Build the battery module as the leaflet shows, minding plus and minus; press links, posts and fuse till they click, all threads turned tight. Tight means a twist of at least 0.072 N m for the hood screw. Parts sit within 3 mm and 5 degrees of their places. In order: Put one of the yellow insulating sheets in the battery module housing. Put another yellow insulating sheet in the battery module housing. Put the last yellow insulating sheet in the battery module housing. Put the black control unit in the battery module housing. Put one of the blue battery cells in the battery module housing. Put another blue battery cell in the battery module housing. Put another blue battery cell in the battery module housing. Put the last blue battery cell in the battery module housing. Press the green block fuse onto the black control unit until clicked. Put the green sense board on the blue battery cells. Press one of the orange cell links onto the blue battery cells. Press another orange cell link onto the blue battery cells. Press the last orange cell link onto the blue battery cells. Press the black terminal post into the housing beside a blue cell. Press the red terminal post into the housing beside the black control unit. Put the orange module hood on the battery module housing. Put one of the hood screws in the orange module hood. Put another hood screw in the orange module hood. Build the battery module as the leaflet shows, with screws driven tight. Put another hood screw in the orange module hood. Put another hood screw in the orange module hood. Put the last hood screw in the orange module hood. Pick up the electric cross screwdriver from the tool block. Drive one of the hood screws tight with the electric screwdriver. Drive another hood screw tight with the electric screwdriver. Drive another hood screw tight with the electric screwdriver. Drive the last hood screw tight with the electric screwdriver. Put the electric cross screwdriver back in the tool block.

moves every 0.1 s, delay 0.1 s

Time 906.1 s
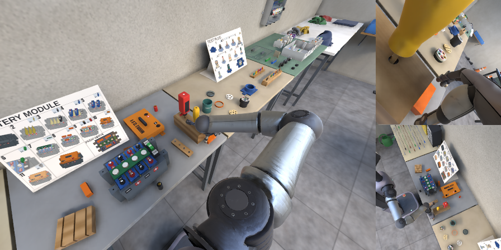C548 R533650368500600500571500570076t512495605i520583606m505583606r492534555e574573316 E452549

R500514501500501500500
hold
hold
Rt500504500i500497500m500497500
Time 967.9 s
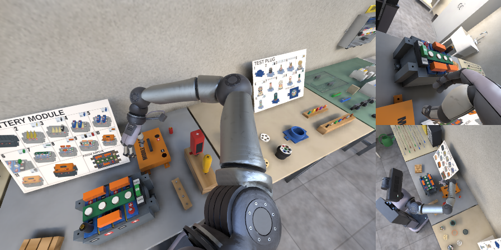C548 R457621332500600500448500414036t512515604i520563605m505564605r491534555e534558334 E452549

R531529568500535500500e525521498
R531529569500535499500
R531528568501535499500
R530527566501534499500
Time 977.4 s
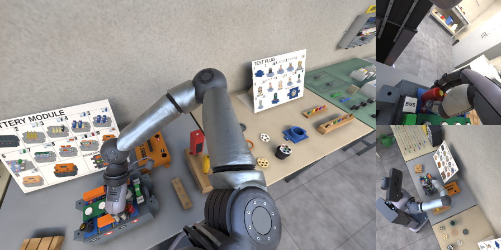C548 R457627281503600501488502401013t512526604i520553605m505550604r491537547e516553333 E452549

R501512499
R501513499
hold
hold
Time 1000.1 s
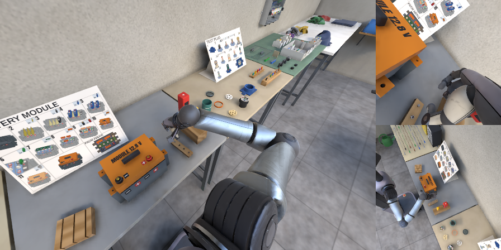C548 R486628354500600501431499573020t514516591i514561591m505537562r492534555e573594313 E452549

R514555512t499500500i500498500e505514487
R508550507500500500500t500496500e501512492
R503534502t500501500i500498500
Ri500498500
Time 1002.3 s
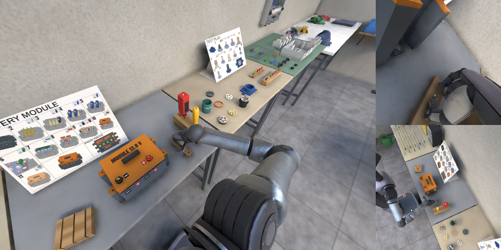C548 R492657358500600500432500573010t514524590i515555591m505536562r491534555e574601307 E452549

Rt500504500i500496500
Ri500495500
hold
Rt501502500i501495500
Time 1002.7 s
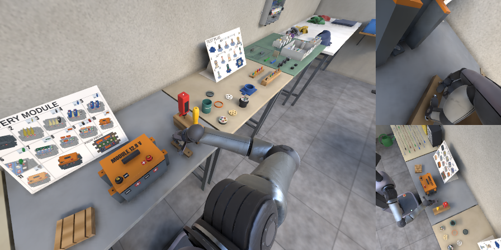C548 R492657358500600500432500573005t514527590i515552592m505536562r491534555e574602307 E452549

Ri501495500
Rt500502500i500495500
Ri500495500
Rt500503501i501495500
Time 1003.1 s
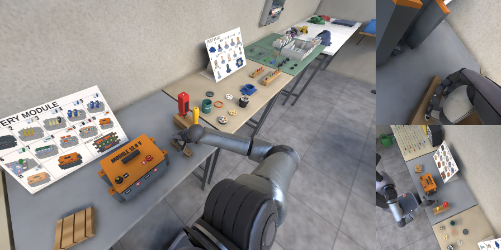C548 R492657358500600500432500573001t515528590i516548592m505536562r491534555e574601307 E452549

Rt500499500i500499499
Rt500502499i500498498m500500499r500500499
Rt501503498i501497497m500500497r500500497
Ri501497498
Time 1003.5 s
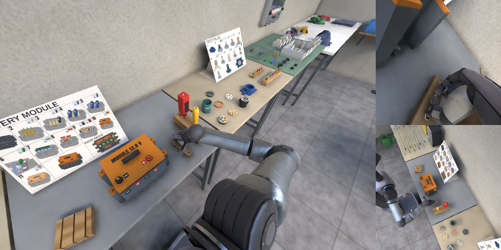C548 R492657358500600500432500573000t514529590i516546592m505536562r491534555e574601307 E452549

Rt501504498i501496498m500500497
Rm500500497r500500498
Rr500500498
Rt500503499i500497499m500500497r500500498
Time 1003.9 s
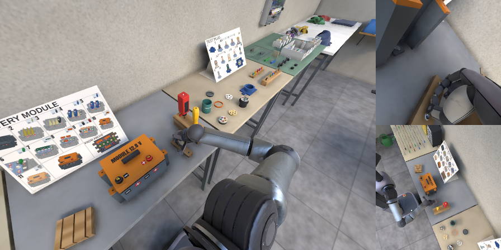C548 R492657358500600500432500573000t515529590i516546592m505537558r492534552e574601307 E452549

Rt500502499r500501498
R499493500m500500499r500501499
R499480500m500500501e502496500
R498461499500498500500i500498499r500500501e503492501
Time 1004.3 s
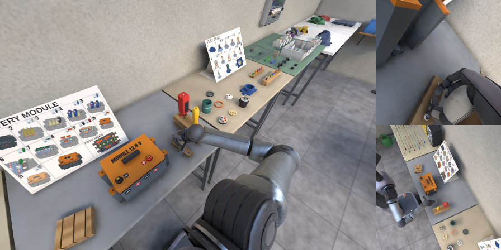C548 R492657358500600500432500573000t515529590i516546592m505537556r491535550e574601307 E452549

R496443497500496499500e503488504
R492431494500491499500e502484508
R486425490501484499500e497480514
R479428485500474500500
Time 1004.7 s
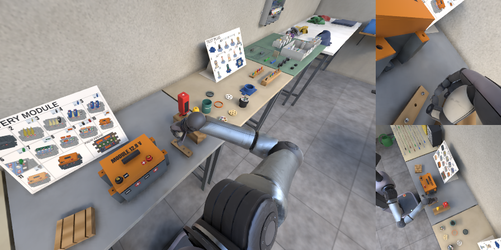C548 R491641358500600500429500570000t515529590i516546592m505536557r492535551e575598309 E452549

R471435480500464500500
R464448476500457500500t500504499i500497499
R460463474500453500500m500500499r500500499
R459477472500451500500i501496498m500501499
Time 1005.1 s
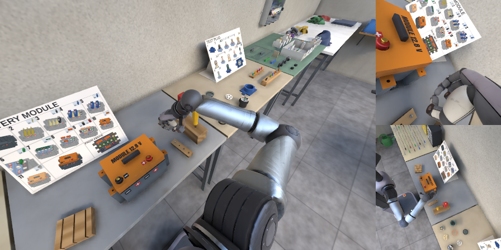C548 R481617351501600500406500534000t515529590i516546592m505536557r492535551e572587316 E452549

R459487472499451501500t500505498i501495497m500501498r500501498e464432526
R459492473499451501500e455435523
R458496473499451501500
R457496473500451501500t501505498r500500499
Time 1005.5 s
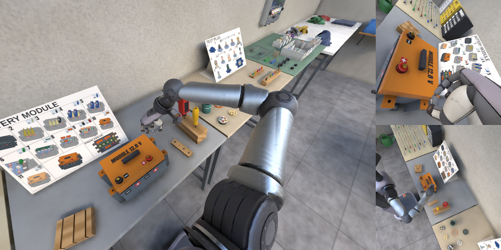C548 R468612342501600500403501477000t514529590i516546592m505537555r491536549e561565325 E452549

R457497472500451501500
R458496472499451501500
R458496471499450501500
R459496471499450501500
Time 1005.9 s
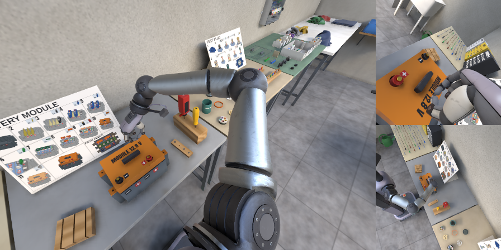C548 R454611334501600500430501428000t515529591i516546592m505537555r492536548e540552331 E452549

R459496471500450501500
R459496472500451501500
R459496472500451501500
R459498472500451501500
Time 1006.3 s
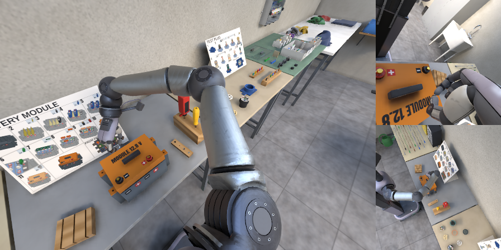C548 R440610325500600500481500402000t515529591i516546592m505537555r492536548e514551331 E452549

R459502471500451500500
R462515473500454500500
R467534476500460500500
R476547483500471501500
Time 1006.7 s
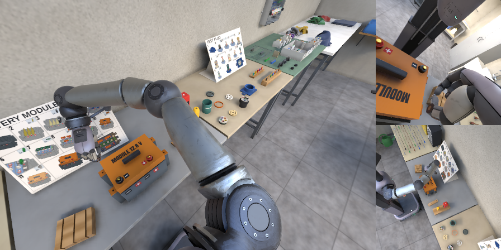C548 R427612316500600500536500407000t515529591i516546592m505537555r492536548e489555323 E452549

R487548490500483501500t500504498i501496498
R495535495t500503498m500500501r500500501
R500519498501497500500r500499502
R500507499m500499502
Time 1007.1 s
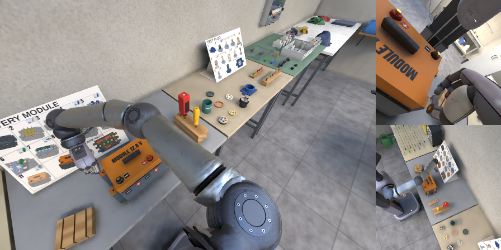C548 R422627313500600499555499416000t515529591i516546592m505537555r492536548e476566315 E452549

Ri500497499
hold
hold
hold
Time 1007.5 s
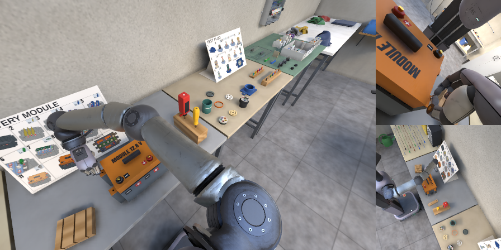C548 R422628313500600500555500417000t515529590i515546593m505536557r492535550e475567315 E452549

hold
R501499498
R502499498
hold
hold
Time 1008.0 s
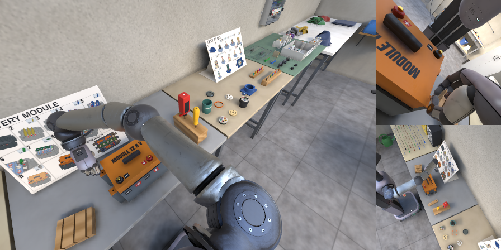C548 R422628313500600500555500417000t515529590i515546593m505536557r492535550e476566315 E452549

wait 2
R500500499
R501502499
R501505499
R502506499
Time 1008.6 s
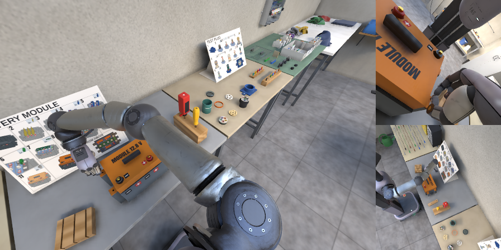C548 R422628313500600500555500417000t515529590i515546593m505536557r492535550e476566315 E452549

R502507499
R502506498
R502506498
R501504499
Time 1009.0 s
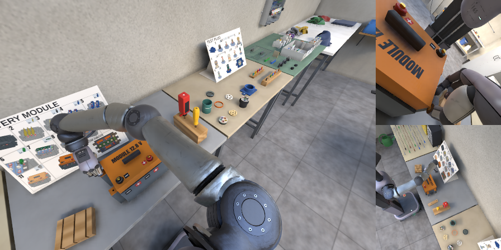C548 R423630313500600500555500417000t514529590i515546593m505536557r492535550e476567315 E452549

R501503499
R500502499
R500503499
R500503499
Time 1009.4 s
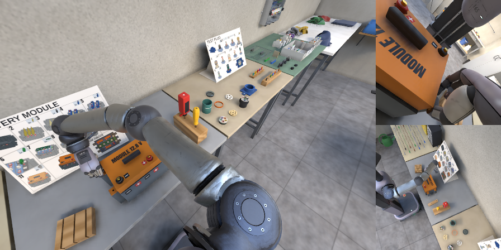C548 R423632312500600500555500417000t514529590i515546593m505536557r492535550e476568315 E452549

hold
R501502499
hold
R501501499
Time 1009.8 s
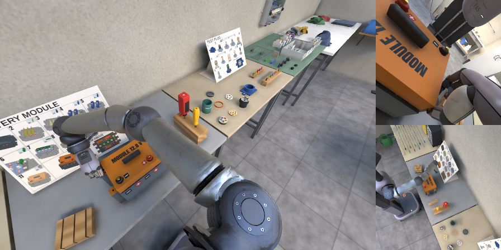C548 R423633312500600500555500417000t514529590i515546593m505536557r492535550e476569315 E452549

R500500499
hold
hold
hold
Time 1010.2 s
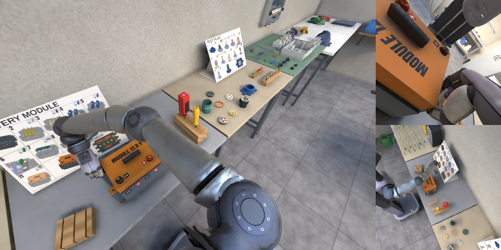C548 R423633313500600500555500417000t514529590i515546593m505536557r492535550e476569315 E452549

Rt500501500i500498499
Rt500500501i500499500
Rt500498500i500502500
Rt500497500i500503500
Rt500495500i499505500
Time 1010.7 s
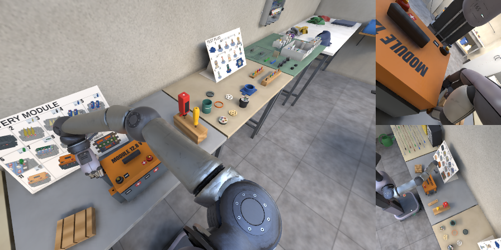C548 R423633313500600500555500417000t514529591i515546593m505536557r492535550e476569315 E452549

Rt500493500i499509500m500500501r500500501
Rt500496500i499507499m500499503r500499503
Rt500499500r500499504
Rm500500504r500499504
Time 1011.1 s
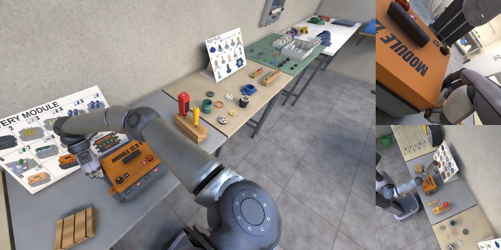C548 R423633313500600500555500417009t514523590i515553593m505536557r492535550e476569315 E452549

Rm500501503
hold
hold
R501487499e503496503
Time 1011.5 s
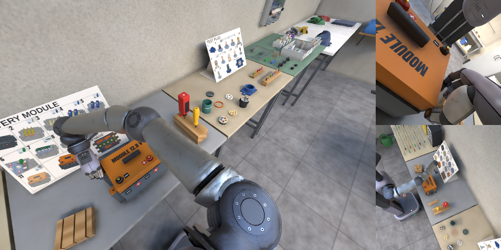C548 R423633313500600500555500417010t514523590i514556592m505536562r492533555e476569315 E452549

R502475499500501500500e506489505
R504465500500502500500e510482507
R507464501500504500500e513480509
R511467503500506500500
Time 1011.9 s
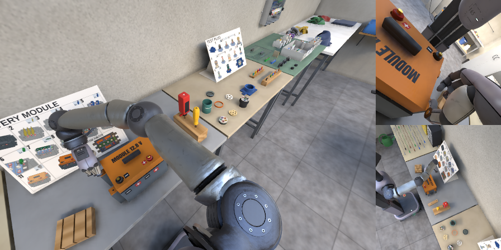C548 R423627313500600500554500416010t514523590i514556592m505536562r492533555e477566316 E452549

R514472504500508500500
R517477506500510500500
R521481507500512500500
R526485510500515500500
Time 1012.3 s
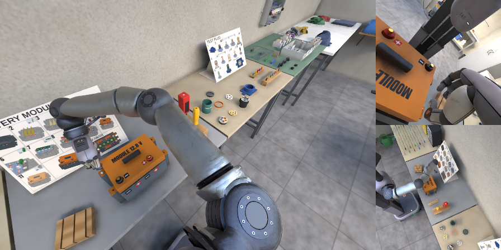C548 R427617314500600500547500412010t514523590i514556592m505536562r492533555e484559321 E452549

R533489513500519500500
R543494518500525500500
R552499522500531500500
R563502526500536499500
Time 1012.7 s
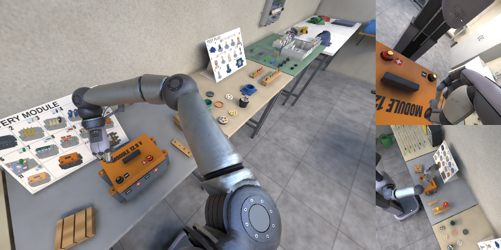C548 R440613320500600501524501403010t514523590i514556592m505536562r492533555e499554328 E452549

R570503528500540500500
R574504529499543500500e604512504
R574504529499543500500e604524494
R571506528499542500500
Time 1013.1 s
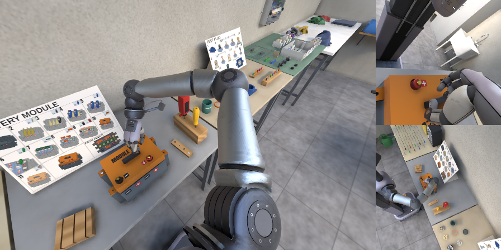C548 R463614330500600501477501403010t514523590i514556592m505536562r492533555e529554333 E452549

R566508526500539500500
R559513523500536500500
R552518521500532499500
R545524519500527499500
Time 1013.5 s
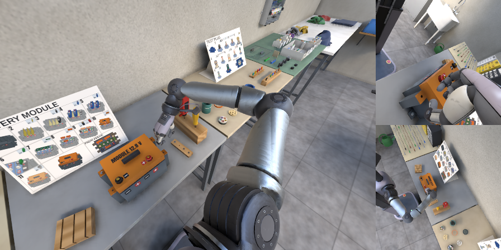C548 R485618339499600500437500423010t514523590i514556592m505536562r492533555e560567326 E452549

R540529517500524499500
R533535514500520500500
R527540511500517500500
R521547509500512500500
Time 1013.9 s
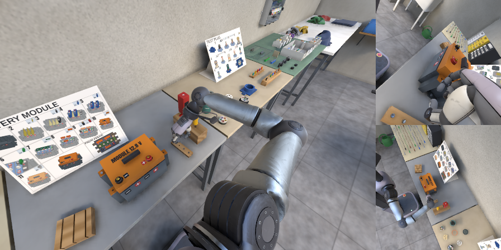C548 R498628345500600500418500443010t514523590i514556592m505536562r492533555e573583316 E452549

R515550507500509499500
R510549504500506499500
R505543502
R502529500
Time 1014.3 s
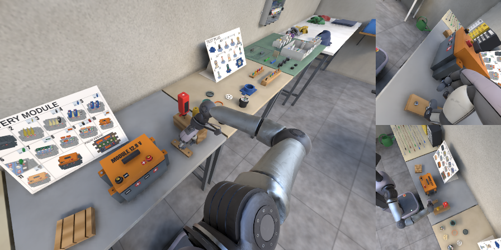C548 R504644347500600500412500452010t514523590i514556592m505536562r492533555e576587312 E452549

hold
hold
hold
hold
hold
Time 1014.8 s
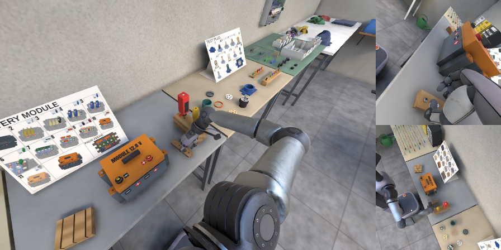C548 R504650347500600500412500453010t514523590i514556592m505536562r492533555e575587313 E452549

hold
R498499500
hold
R498500500
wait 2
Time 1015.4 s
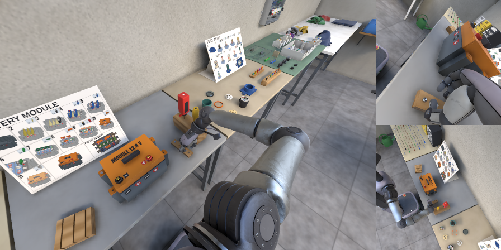C548 R504650347500600500412500453010t514523590i514556592m505536562r492533555e575587313 E452549

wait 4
R499507499
R499514500
R499519500
R499518500
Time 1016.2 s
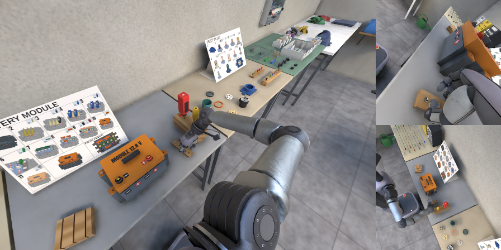C548 R504652347500600500412500452010t514523590i514556592m505536562r492533555e575586314 E452549

R499512499
hold
R500501500
hold
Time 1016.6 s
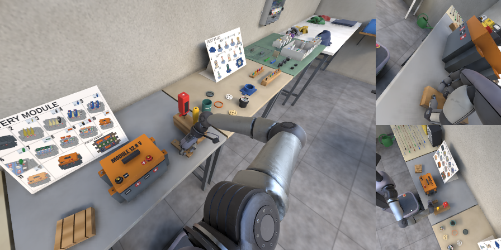C548 R504657347500600500412500452010t514523590i514556592m505536562r492533555e573584316 E452549

hold
Rt500504500i500496500
Rt501505500i501495500
Ri501495500
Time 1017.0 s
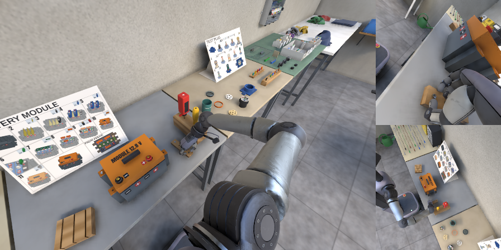C548 R504657347500600500412500452009t514524590i514555592m505536562r492533555e573584316 E452549

Ri500495500
Rt500501500i501495500
Rt500501500i501495500
Rt500502500i501495500
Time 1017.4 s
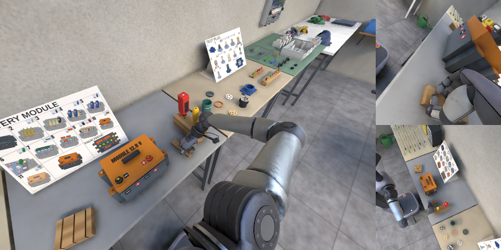C548 R504657347500600500412500452002t515528590i515550592m505536562r492533555e573584316 E452549

Rt499503500i500495499
Rt500501499i500498499
Rt500503498i500497497m500500498r500501498
Rm500500497r500500497
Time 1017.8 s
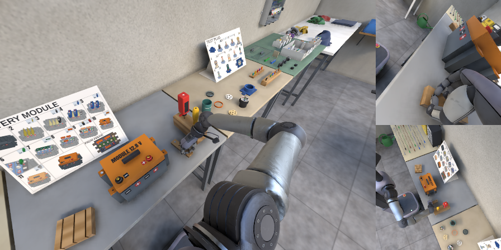C548 R504657347500600500412500453000t514529591i516545592m505537562r492533555e573585316 E452549

R499500499t501505498i501496498
Rm500500497r500500498
Rr500500498
Rm500500497r500500498
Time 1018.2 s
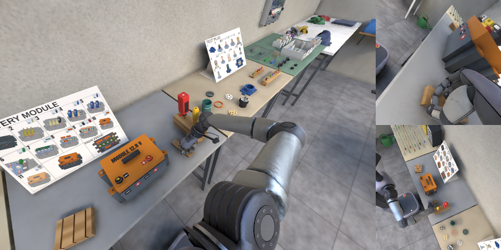C548 R504657347500600500412500453000t515529590i516545592m505537559r492534552e573584316 E452549

hold
Rm500500497r500501498
R499493499
R499480499
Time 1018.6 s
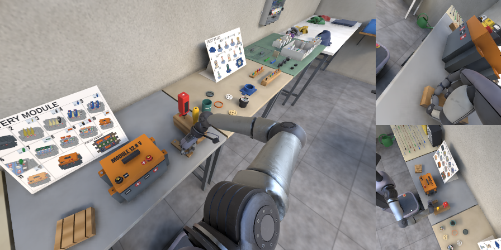C548 R504657347500600500412500452000t515529590i516545592m505537556r492534550e573584316 E452549

R498462498500499501500
R496444495501497500500
R489432490501492500500
R481427484500486500500
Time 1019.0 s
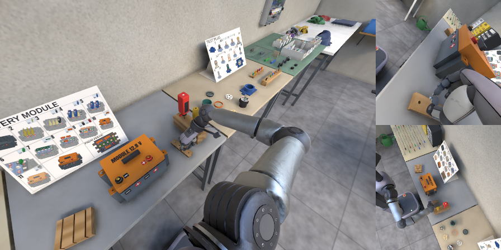C548 R503644346500600500413500451000t515529590i516546592m505537554r492535549e575586313 E452549

R470432477500479500500
R460441469500472499500
R451453462500465499500
R444466455500460499500
